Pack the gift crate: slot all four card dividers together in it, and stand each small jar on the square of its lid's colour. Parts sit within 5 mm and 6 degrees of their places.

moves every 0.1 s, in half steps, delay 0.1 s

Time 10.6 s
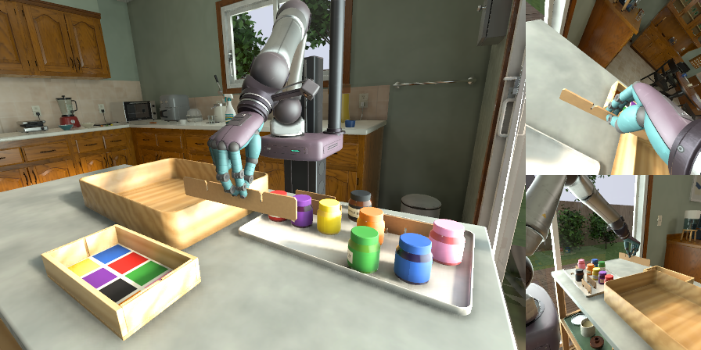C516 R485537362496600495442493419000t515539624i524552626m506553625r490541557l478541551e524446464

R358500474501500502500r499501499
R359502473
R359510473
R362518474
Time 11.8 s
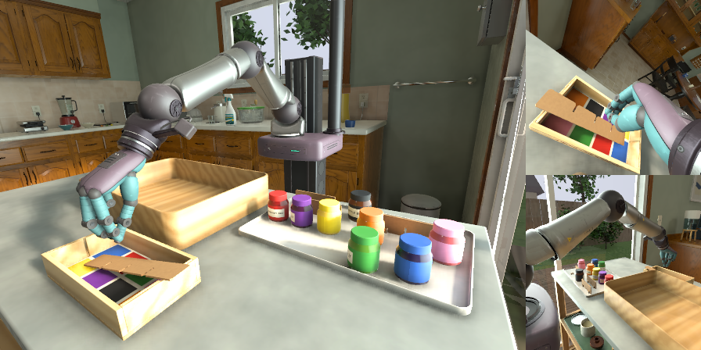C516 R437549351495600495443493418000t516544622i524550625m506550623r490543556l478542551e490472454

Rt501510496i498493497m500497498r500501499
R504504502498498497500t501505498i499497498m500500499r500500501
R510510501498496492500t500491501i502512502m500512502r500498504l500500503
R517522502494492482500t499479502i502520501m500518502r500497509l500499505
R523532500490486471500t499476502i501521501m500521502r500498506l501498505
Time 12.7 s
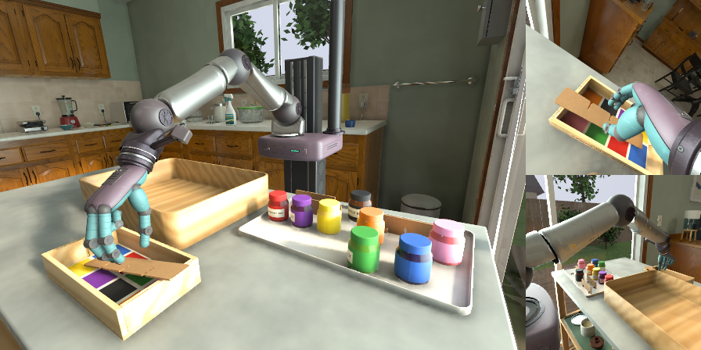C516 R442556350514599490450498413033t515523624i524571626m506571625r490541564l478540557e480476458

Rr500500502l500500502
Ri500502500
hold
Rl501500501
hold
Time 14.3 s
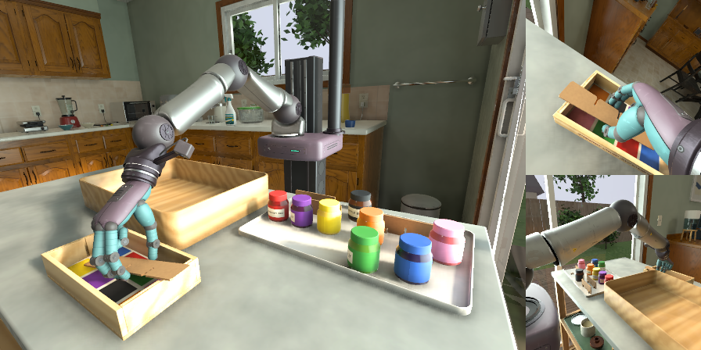C516 R443563350515598489450498413045t514517624i524577625m506576626r490541566l479539560e479480457

Rt501502500i500499500m500499500
Rt501507499i500497500m500497499r500500499l500500499
Rt500500499i500495500m500499500r500499500
Ri500495500m500499500
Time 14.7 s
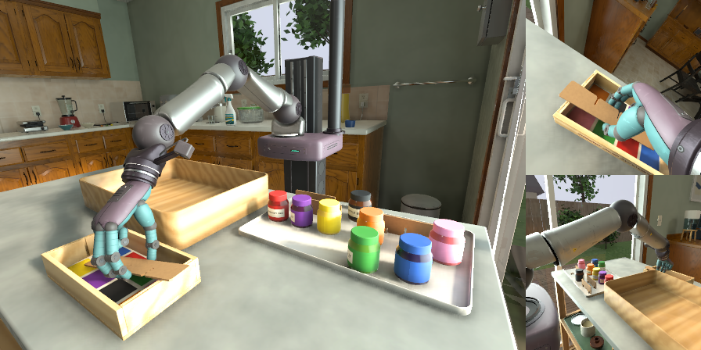C516 R443563350515598489450498413038t515521624i524573625m506574625r490540566l479539559e479480457

Rt500502500i500499500m500499500
Rt501510499i499500499m500497499r500501498l500501499
Rt501515498i499498499m500495498r500500497l501500497
Ri499495499
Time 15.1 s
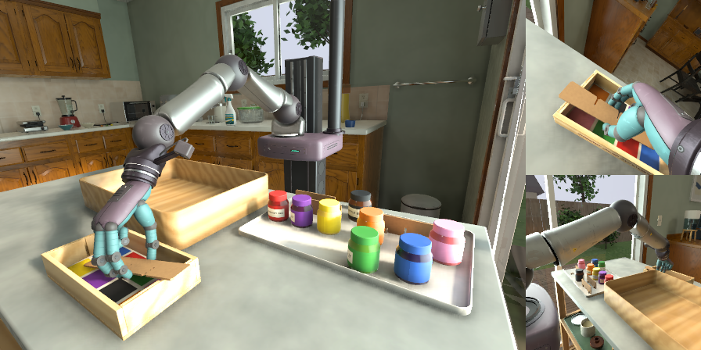C516 R443563350515598489450498413036t515522624i524573625m507573625r490540564l479539558e479480457

Ri500493499m500493498r500500497l501501497
Rr500500497l501500498
Rl500500498
R499498503i499494499r500500497l500500498
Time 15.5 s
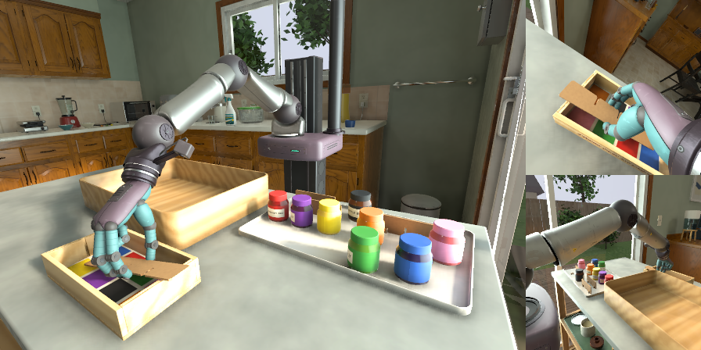C516 R443563350515598489450498413035t515522624i524572625m507572625r490540561l479539555e479480457

R499492503
R499486503r500501497l500501498
R499480503
R502474503
R502454503t501510498i500495499m499495499r500501498l500501499
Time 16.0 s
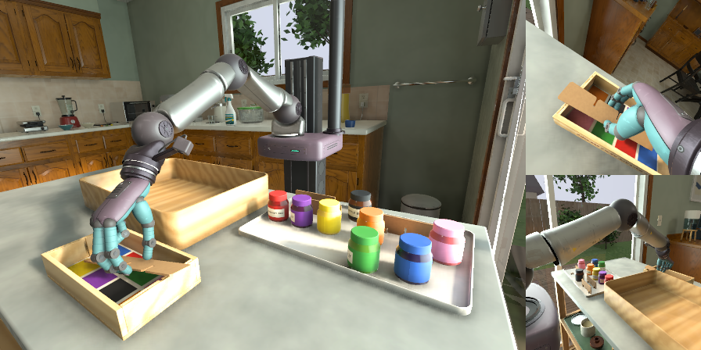C516 R443561350515598489450498413029t515526624i523570625m507570624r490541558l479540552e479479457

R505428509500502500500l500501499
R515404530503510501500t501511498
R528394556504518502500i499495499m500495499r499501499l500501499
R545406585506530503500
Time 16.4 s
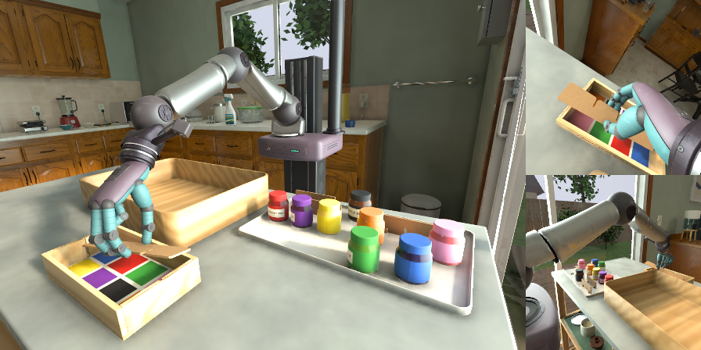C516 R444550352515598489448499415028t515526624i524569625m506569624r490541556l478541551e483467461

R555426607506538503500
R563452623509544504500t501512497i500494499m500494499r500501500
R565470631509548504500
R567484635510550506500
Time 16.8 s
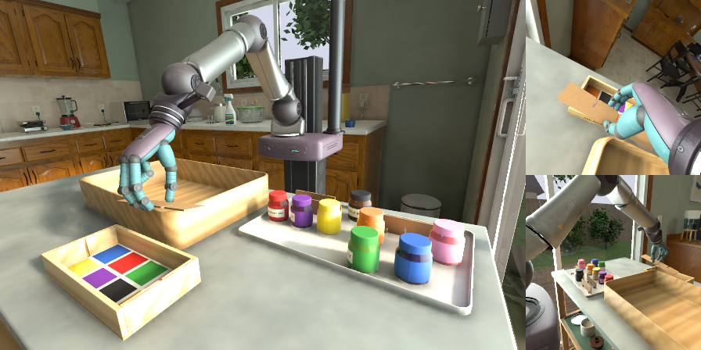C516 R453538369511599490432500427028t515526624i524569625m506569625r490542556l478542551e502447469

R568492636509550504500
R568494636509550504500
R568496636509550504500
R570498635510550506500
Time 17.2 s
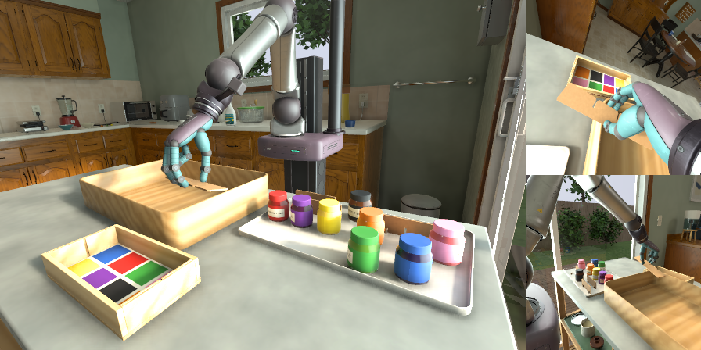C516 R464537390506599492414501449028t515526624i524569625m507569625r490543556l478542551e525437476

R570502635512548505500
R569506634512548505500
R568512632510544506500
R565524627509536504500e561486553
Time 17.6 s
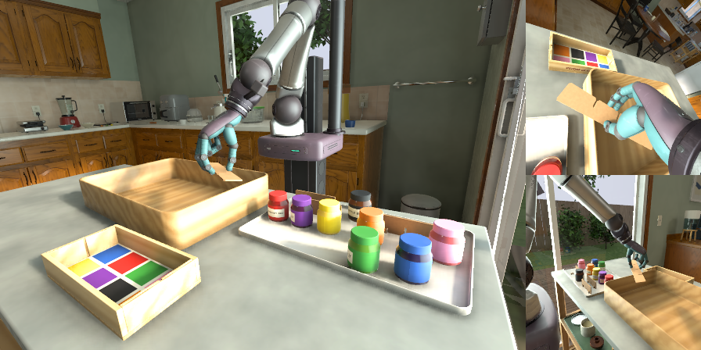C516 R474537409503600496404502470028t515526624i524569625m507569625r490543556l478542551e538434483

R560536615506528503500e547490544
R543546586
R526548552
R512534525
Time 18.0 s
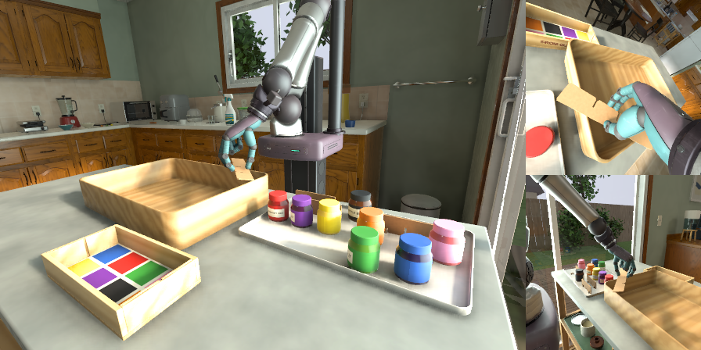C516 R485543429501600499401501488028t515526624i524569625m507569625r490543556l478542551e547432490

R503518510
R500506504
Rt502513497i499495499
hold
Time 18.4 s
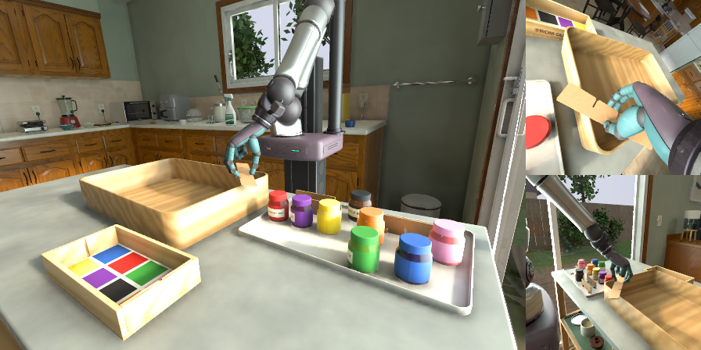C516 R485547431501600499401501489028t515526624i524569625m507569625r490543556l478542551e548433489

hold
R495504503504504486500t503521493i498491498m499490496l500500501
R491508501505506476500t504530489i498486497m499486495
R488512500504506472500
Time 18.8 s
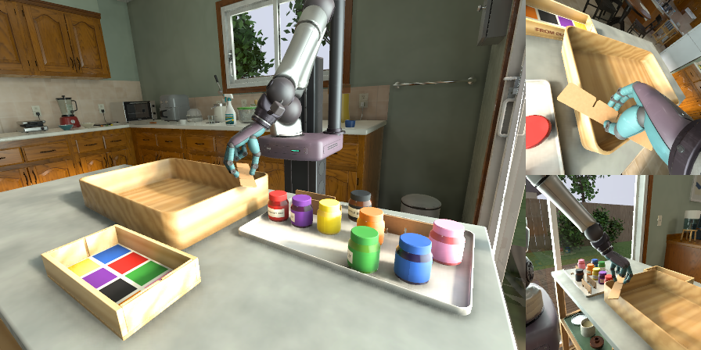C516 R485547431504600500401504490028t515526624i523568625m506569625r490543556l478542551e545432488

R488514500503502477500t503524492i499489497m500489496
Rt502509498i500498499m500497499
Rt501500500i500503500m500502500
Rt501498500i500505500m500505500
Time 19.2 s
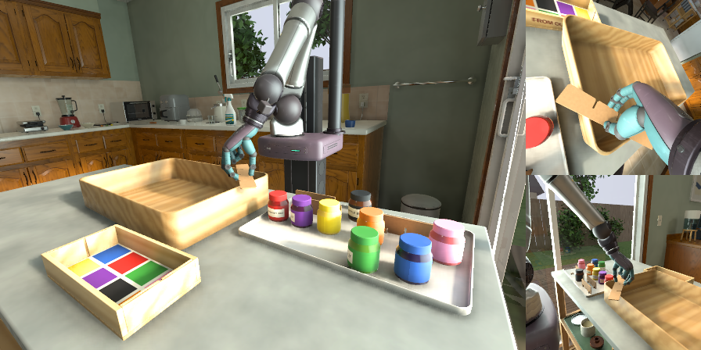C516 R484548430515599502402516492027t514525624i523567625m506567624r490543556l478542552e539432487

Rt501496500i500507500m500506500
Rt501488500i500510501m500511501r500499502l501498502
Rt501487500m500508501r500498506l500499503
Rt501486500i500505500r500499504l501498505
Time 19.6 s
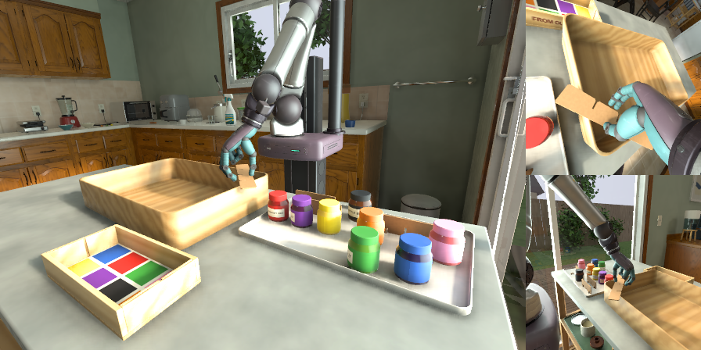C516 R484549430516599502402516491041t514521624i523576625m506576625r490542557l478541552e538432487

Rt501489500r500499503l500499503
Rr500500502l500500502
R502502503l500500502
Rt501498500r500500502
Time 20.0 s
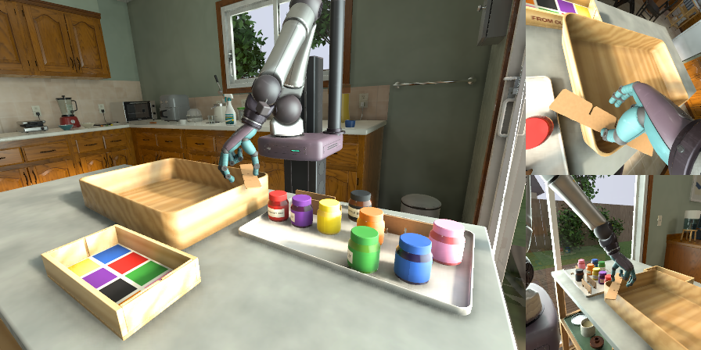C516 R484549430516599502402516491054t515510624i523579625m506579625r490541561l478540556e538432487

R502498503t501500501r500500502
R500484504t501502501r500500502l501500501
R498470504501502497500t500506501i500495501m500494500r500499503l501499502
R488462503502502483500t499512500i500488500m500488500
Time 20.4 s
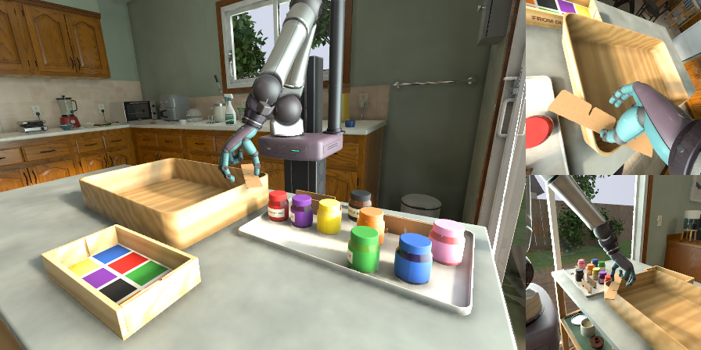C516 R484548430516599502402516492055t516510625i523579625m506579625r490541564l478540558e538431489

R477462500503500466500t499512500m500488500
R467474499505500446500t500512500i500487500m500487500
R462486499506498431500t500511500i500495500m500494500
R461496497506498423500t500511500i500495500m500495500
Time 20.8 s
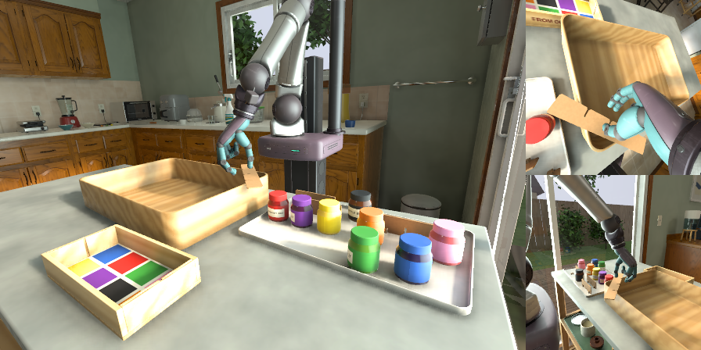C516 R482543431535594505407535493027t515523625i524565626m506565626r490540566l479539560e526430489

R461502497504498419500t500504499i500497499m500497499
R463510496504498419500t501514496i499490498m500491497r500501498l500501498
R464516498504498419500t500505499i500498500m500497499r500501500l500500499
R469522499505498418500t501513497i499496499m500495498r500501498l500500498
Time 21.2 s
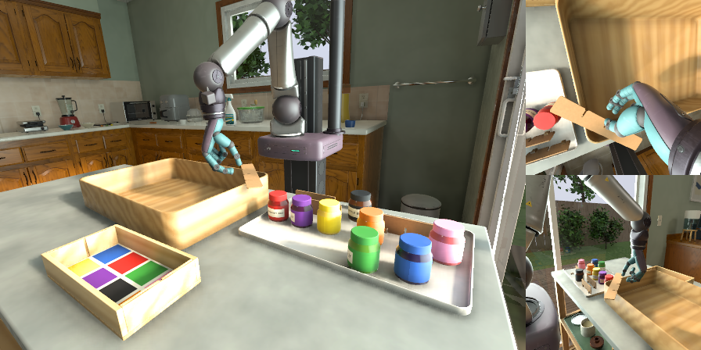C516 R477543430571570508431572495008t516535623i523558624m506558624r490540565l479539559e507437480

R472528500505500418500t499495502i501504501m500505502r500500501l500500501
R478534501505500418500
R483538503506500423500
R490542503506500439500
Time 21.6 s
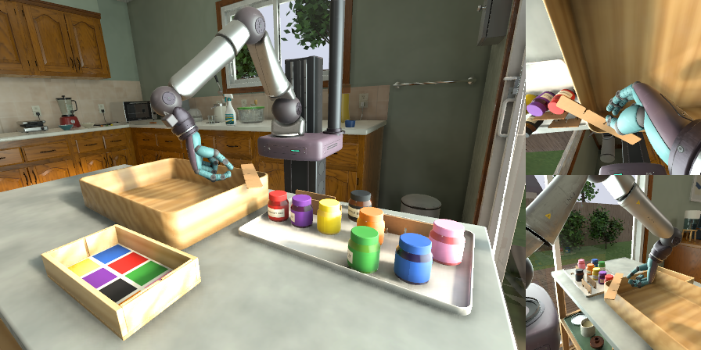C516 R474546429595531510469595497012t515534624i524560625m506561625r490540566l478539559e486453471

R495544503504500459500t500499500
R498532504501500478500
R499518503
hold
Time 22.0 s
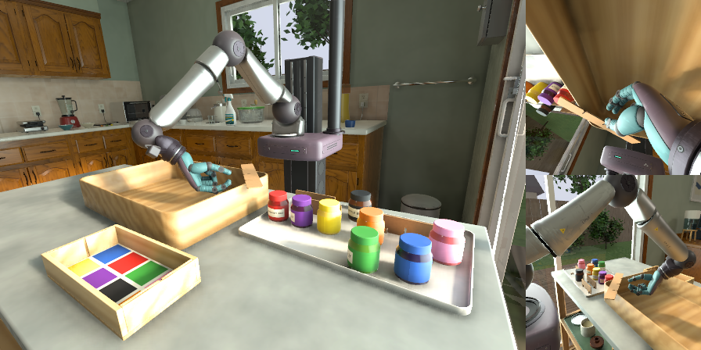C516 R473551429599508511492600499014t515532624i524561625m506562626r490540566l478539559e477462469

hold
hold
hold
R515498503
R532498502500498500500
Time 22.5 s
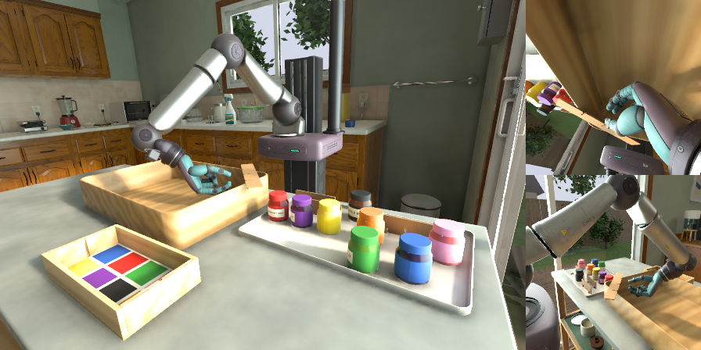C516 R473552430599507511493600499014t515532624i524561625m506562626r490540566l478539559e477463469

R554496501
R567494503t500505500i500495500m500494500
R563496505500498500500
R550496506t500505500i500495500m500494500
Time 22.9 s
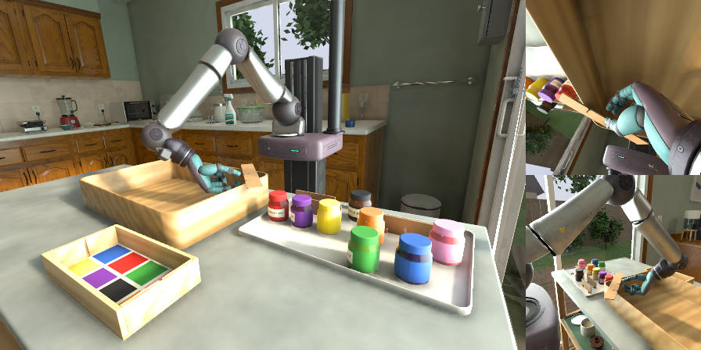C516 R481551430599507512493600499010t515534624i524559625m506559626r490540566l478539559e480460469

R531498505t500505500i500495500m500494500
Rt501500500i500495500m500494500
Rt500501500m500498500
R501498502t501506498i499499499m500498498r500500499
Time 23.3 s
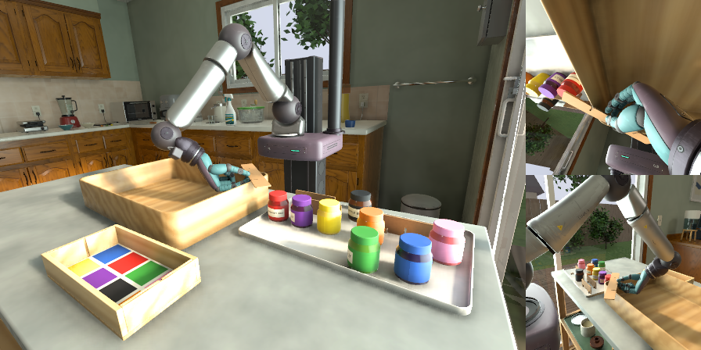C516 R486551430599507512493600499001t515536625i524552626m507552626r490540566l478539559e483457469

R501484502t501514495i498497498m499496496r500500497l501500498
R500466500t502520492i498494496m499492495
R493438492499498503500t502517494i498493497r500500497l501500497
R484416477495496507500i498492497r500500497
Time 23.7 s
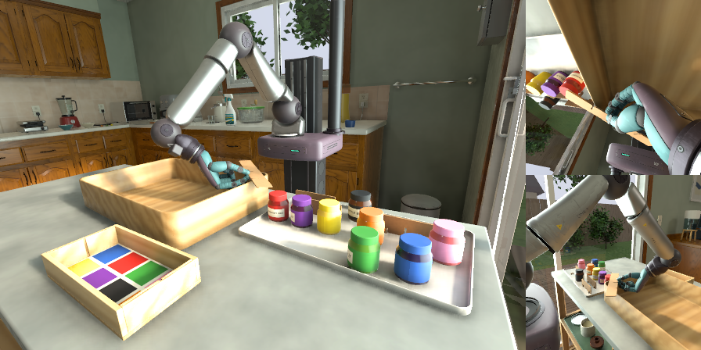C516 R486547430599507513493600499000t515544622i523551624m506550624r490540563l479539557e484455470

R468408449489490520500t502512495i499494498r500500497l501500498
R454414425481484532500t502513495r500500497l500500498e533480497
R444430403473478546500i499493497m499494497r500500497l500500498
R439446392467474554500l500500498
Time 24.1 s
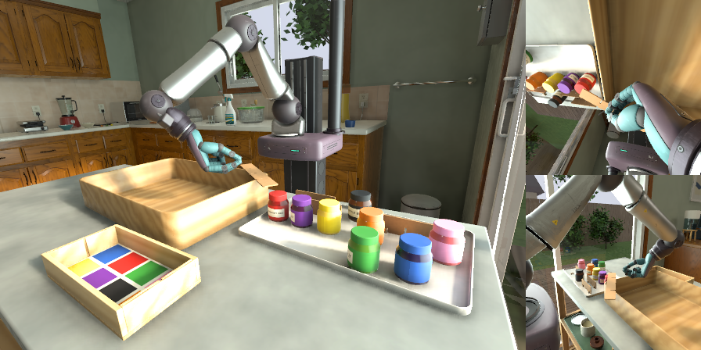C516 R479534419595523519478597489000t515545623i524552624m506550624r490540560l479540555e489451471

R436462387464472561500r500501497l500501498
R435474385462470562500m500494497l500501498
R434482383462470562500t501505498i499497499m501497499r500501497l500501498
R434488383462470562500t500498500i499500500m501500500l500501498
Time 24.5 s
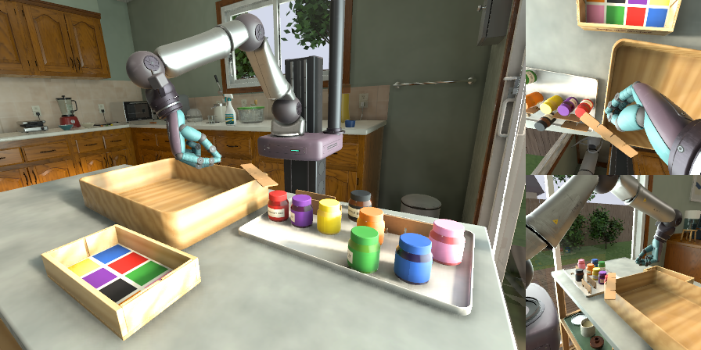C516 R468530401578557525452580465000t515544623i524552624m506550624r490541557l479541552e493453467

R435492385461470564500i500501500r499502500l500501500
R436492387461470564500r499501502l500500502
R437494388461470564500i500499500r500500503
R437498388461470564500m500499500r500499503l501499502
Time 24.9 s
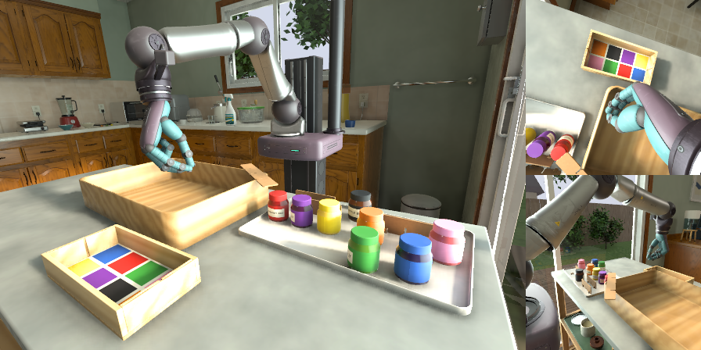C516 R456530382549585521436551442000t516542623i524553625m506551624r490542558l478541553e497456462

R435506389461470564500t500501500
R436516391461470564500
R438534395463472559500t499502500r500500501l500500501
R441552403467476551500
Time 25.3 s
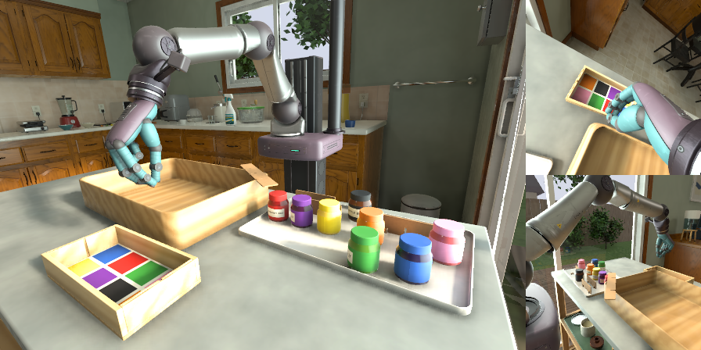C516 R445532363514599507436514424000t515542623i523552625m506550625r490541560l479540554e499461457

R452576422475482540500
R464594442483488526500
R479590468490494515500
R488574488
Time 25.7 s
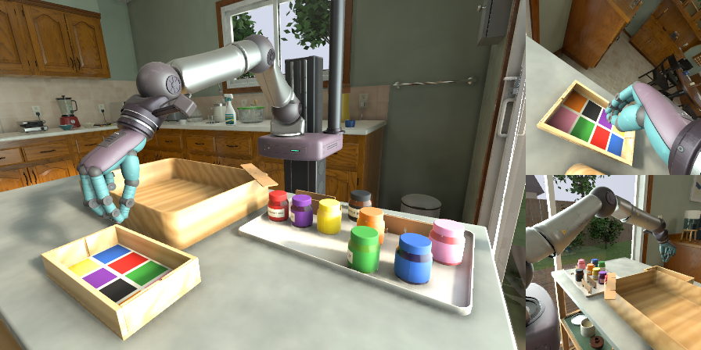C516 R438545351496600496443495418000t515542624i523552625m506551625r490541560l478540555e498472451

R495544499
hold
hold
hold
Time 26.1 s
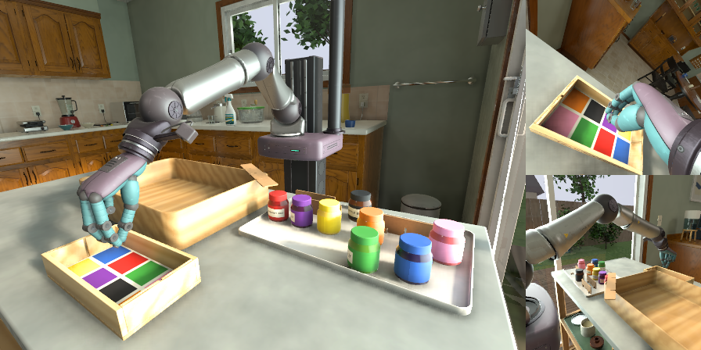C516 R437551350494600495443493418000t515542624i523552625m506551625r490541560l478540555e497474450

hold
R500484504
R504470511t499498500i500502500m500503500r500500501l501499501
R517458534504502495500t499491501i501509501m500510501r500500502l501499503
R533460560509504488500t499486501i502513500m500513500r500500504l500499504
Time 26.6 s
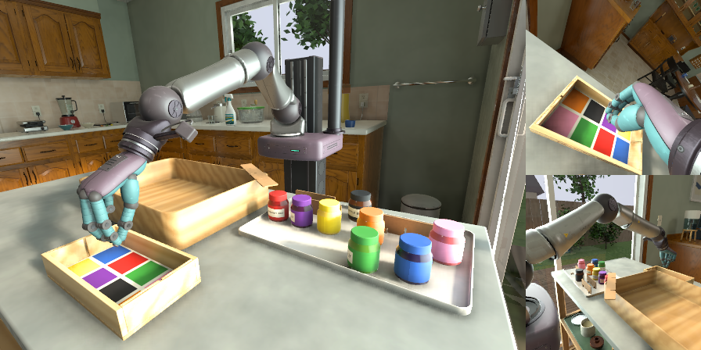C516 R437549351494600495443493418000t515542624i523553625m506551625r490541561l478540555e497473450

R545468585519510473500t500487500i500512500m500513500l500499504
R554478600529516458500t501492500m500508500l500500502e509448532
R555488607537522448500r500500502e495468524
R555494607542524441500r500499501
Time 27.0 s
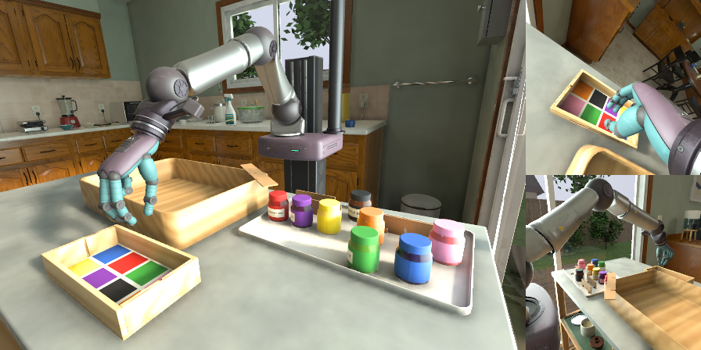C516 R445544364510599506438511422024t515528624i524566625m506566625r490541565l479539559e500461456

R553496606545524439500r500499501
R553498606544524437500
R553502606544524437500
R555504607546524436500
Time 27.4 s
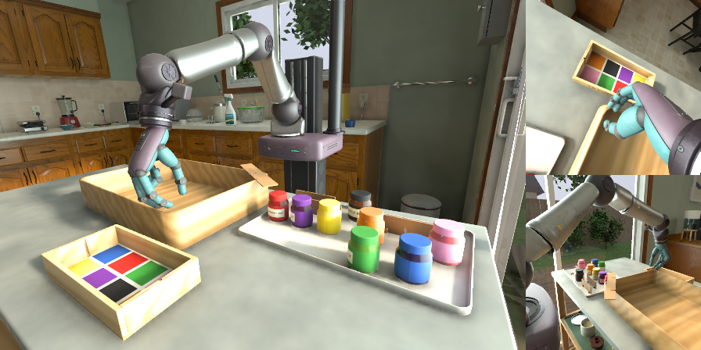C516 R455543382543587524438548438025t515527624i523566625m506566625r490540566l479539559e495460459

R554506608546524436500
R554506608546524436500
R555508609546526436500
R556510611546524436500
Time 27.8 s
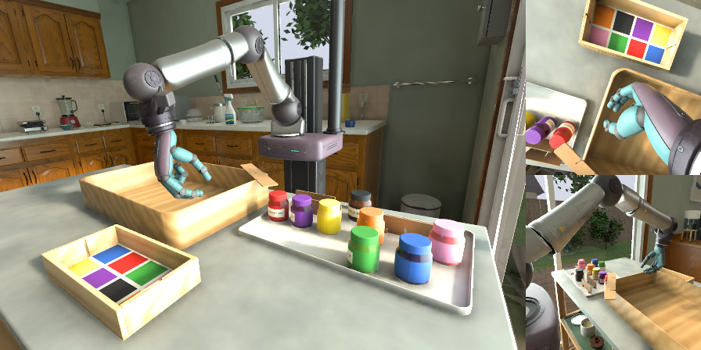C516 R465543399573559534454580462025t515527624i523566625m506566625r490540566l479539559e489462461

R558514612544524437500
R560518615542522441500
R561526613534520450500
R557532606527514463500e487494514
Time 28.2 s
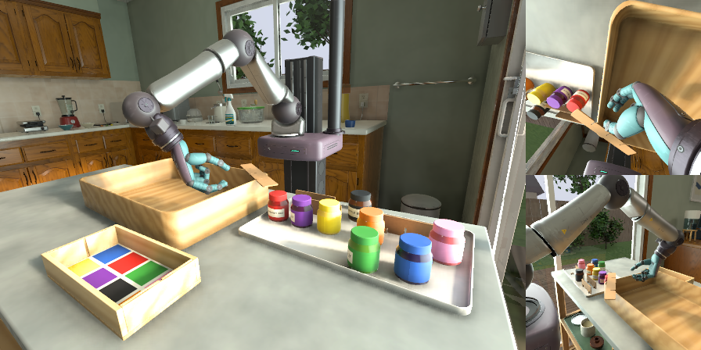C516 R476544417592522533481597488025t515527624i523566625m506566625r490540566l479539559e483462464

R545538580516508477500e494498506
R529538553
R513530527
hold
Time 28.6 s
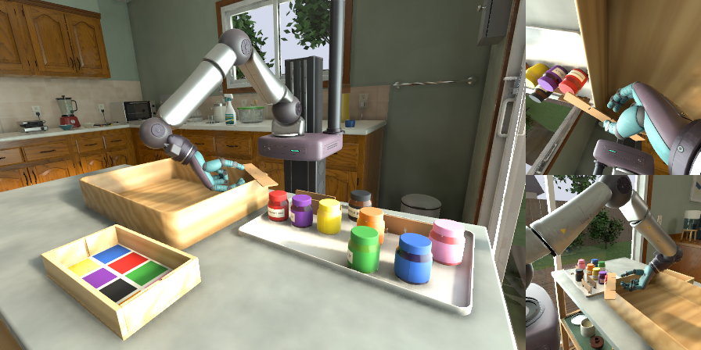C516 R483549428595507529494600497025t515527624i523566625m506566625r490540566l479539559e483462465

hold
hold
hold
R512498505
R524498509
